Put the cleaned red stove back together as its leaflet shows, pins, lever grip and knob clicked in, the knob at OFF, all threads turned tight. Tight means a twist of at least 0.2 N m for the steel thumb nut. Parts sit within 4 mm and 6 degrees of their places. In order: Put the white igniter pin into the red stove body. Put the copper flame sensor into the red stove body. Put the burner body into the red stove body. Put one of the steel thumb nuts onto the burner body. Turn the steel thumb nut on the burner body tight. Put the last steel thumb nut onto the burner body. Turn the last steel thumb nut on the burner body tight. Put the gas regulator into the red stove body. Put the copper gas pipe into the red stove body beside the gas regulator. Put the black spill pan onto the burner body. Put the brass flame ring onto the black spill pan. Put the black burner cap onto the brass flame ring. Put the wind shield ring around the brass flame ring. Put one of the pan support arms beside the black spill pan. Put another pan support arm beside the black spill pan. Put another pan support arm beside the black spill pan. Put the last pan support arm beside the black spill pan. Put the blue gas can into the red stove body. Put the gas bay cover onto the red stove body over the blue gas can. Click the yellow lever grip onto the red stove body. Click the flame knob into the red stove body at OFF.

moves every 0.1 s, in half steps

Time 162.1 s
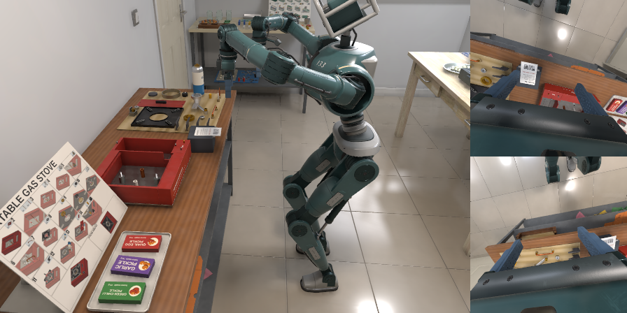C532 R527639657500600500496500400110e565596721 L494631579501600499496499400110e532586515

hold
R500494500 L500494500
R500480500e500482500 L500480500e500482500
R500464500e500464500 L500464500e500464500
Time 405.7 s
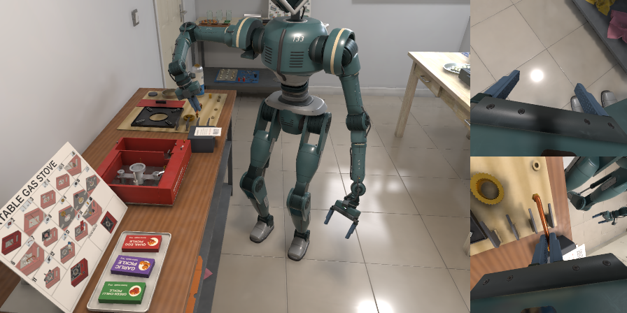C532 R456675630538593497592462492006e443604707 L613790553458584467439501579110e633675603

R462484396e468570418
R461486398e473558407
R461488398e479548402
R463490398
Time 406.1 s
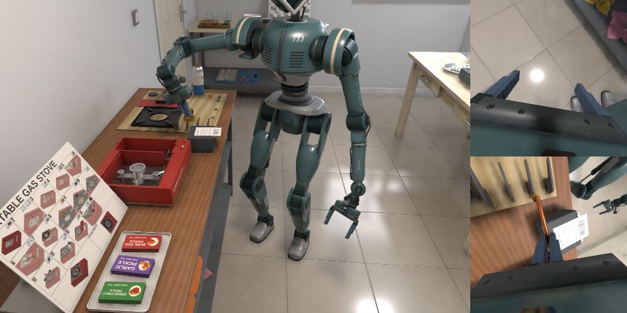C532 R449673611538592497592462492006e437617688 L613790553458584467439501579110e633675603

R463488396500498502500
R462488396
R462488396
R463488400498500501500
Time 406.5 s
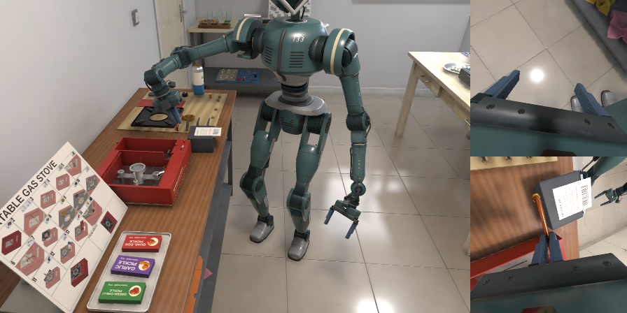C532 R440670586538593497592462493006e436623664 L613790553458585467439501579110e633675603

R466490409
R472492427
R483496459
hold
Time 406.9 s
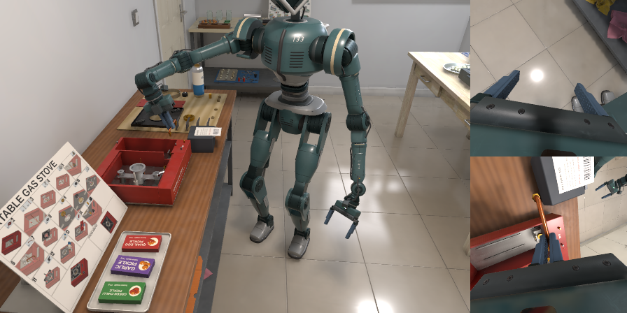C532 R436668574537593497592463493006e440622647 L613790553458585467439501579110e633675603

hold
hold
R500500500
hold
B504502500
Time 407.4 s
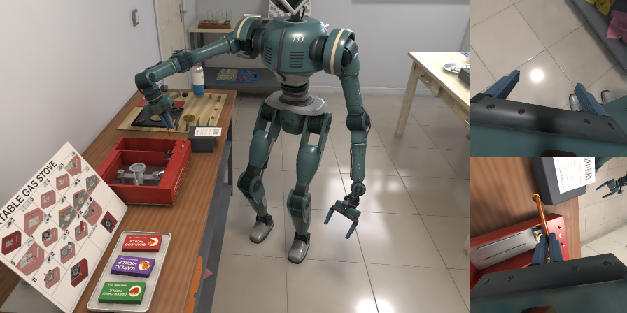C532 R436668574537593496593463493006e440622647 L613790553458584467439501579110e633675603

B514507500
B528515500
B541522500
R499502496 B547525500
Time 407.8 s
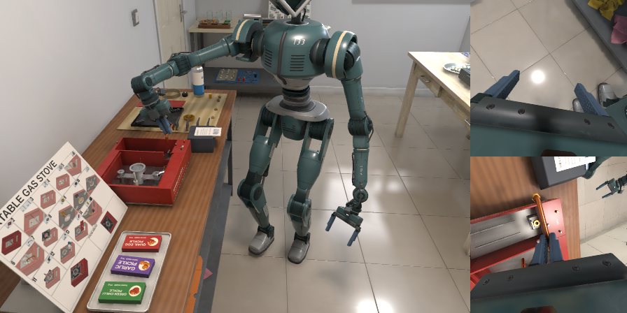C532 R434668560537593496593463493006e439622636 L612790539458584466439501579110e632675592

B546524500
B538520500
B525513500
hold
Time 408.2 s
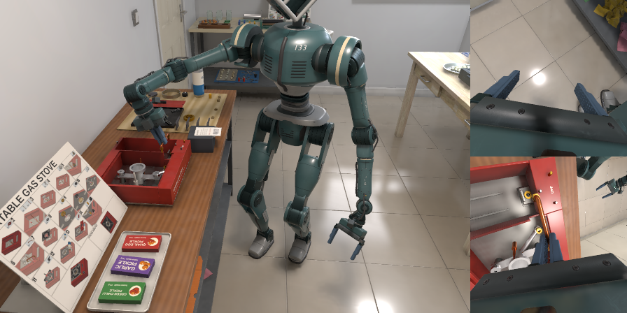C532 R433669543537593497593463493006e437622617 L610790523458585467439501579110e631675573

hold
hold
hold
hold
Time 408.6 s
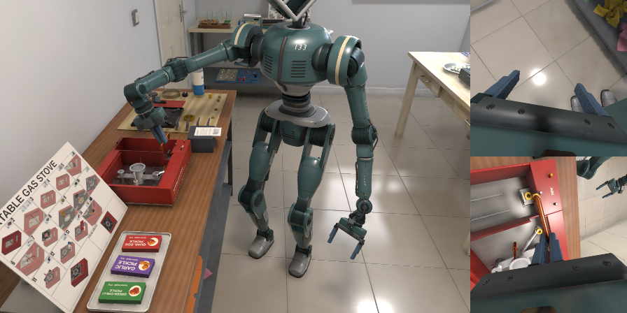C532 R433668544537593496593463493006e437622618 L611790524458585467439501579110e631675574

hold
hold
hold
hold
hold
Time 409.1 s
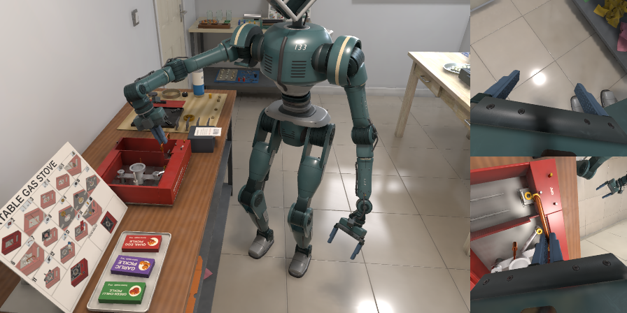C532 R433668544537593496593463493006e437622617 L611790524458584467439501579110e631675573

R499532504
R498562508
R498576510
R497564505
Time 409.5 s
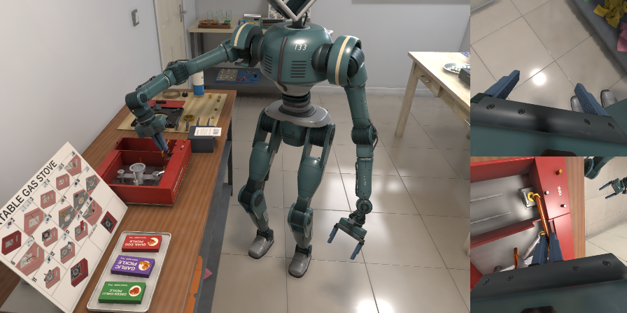C532 R433678545537593496592463493006e438626618 L611790523458584467439501579110e631675573

R500540502502500500500
hold
hold
R500498502
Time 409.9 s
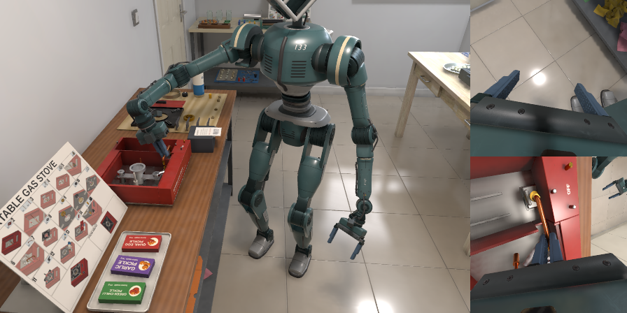C532 R433684545537593497593463493006e439628618 L611790524458584467439501579110e631675573

hold
hold
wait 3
R506510501498500500500
R510518500499502498500
